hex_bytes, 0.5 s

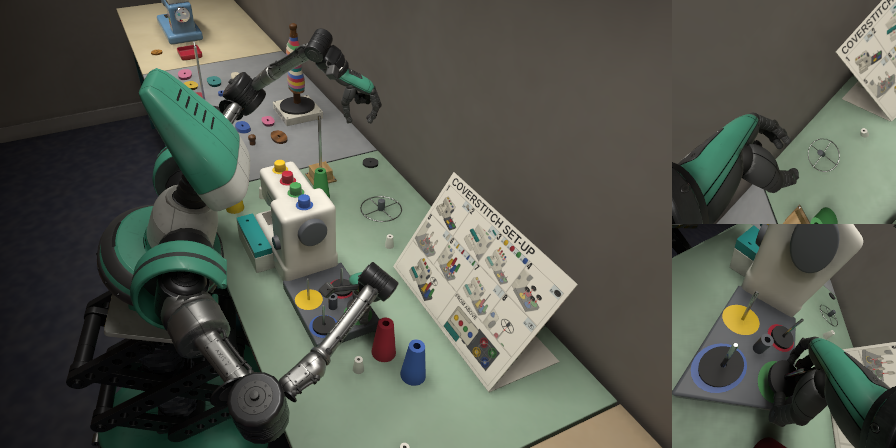R 49 962 860, 0 100 0, -16 0 99, 28, tips 16 18 107, 16 77 108, 7 45 63, -10 43 56, -22 42 51. L 60 691 1292, -1 100 0, -99 -1 -15, 39, tips 15 -20 125, 24 -73 126, 6 -74 126, -10 -40 66, -21 -39 60. Base. Camera 1008, 0 63 77, 100 0 0

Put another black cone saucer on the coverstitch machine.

8007F78CD800800800DD4800800800800800800800800800800800800800800800800800800800800800987800800800800800800800800800800800800800800800800800800
